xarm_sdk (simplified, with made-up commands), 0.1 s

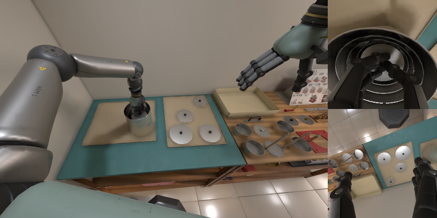R 472 -238 548, 0 0 -100, 0 100 0, 126, tips 0 -75 145, 23 74 147, 0 74 147, -23 74 147. L 594 269 168, -8 5 -100, 58 -81 -9, 6, tips 0 11 144, 23 6 140, 0 -13 146, -23 -6 146. Base. Camera 135 15 753, 66 12 -74, 18 -98 0
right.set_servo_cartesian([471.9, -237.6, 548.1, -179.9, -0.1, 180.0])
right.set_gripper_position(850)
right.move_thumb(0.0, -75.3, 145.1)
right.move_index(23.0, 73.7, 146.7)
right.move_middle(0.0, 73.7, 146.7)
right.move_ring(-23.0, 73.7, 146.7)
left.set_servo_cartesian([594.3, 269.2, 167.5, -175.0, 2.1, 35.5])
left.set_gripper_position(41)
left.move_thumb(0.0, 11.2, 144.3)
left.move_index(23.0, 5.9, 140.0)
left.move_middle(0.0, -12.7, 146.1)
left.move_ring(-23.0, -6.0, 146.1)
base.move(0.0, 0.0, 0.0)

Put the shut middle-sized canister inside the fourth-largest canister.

right.set_servo_cartesian([471.7, -237.8, 548.4, -179.9, -0.1, 180.0])
right.move_index(23.0, 73.6, 146.8)
right.move_middle(0.0, 73.6, 146.8)
right.move_ring(-23.0, 73.6, 146.8)
left.set_servo_cartesian([593.8, 268.5, 160.0, -175.0, 2.1, 35.4])
left.set_gripper_position(0)
left.move_thumb(0.0, -8.7, 134.0)
left.move_index(23.0, 5.6, 140.5)
left.move_middle(0.0, 7.3, 136.0)
left.move_ring(-23.0, 9.4, 138.1)
base.move(0.0, -0.1, 0.0)
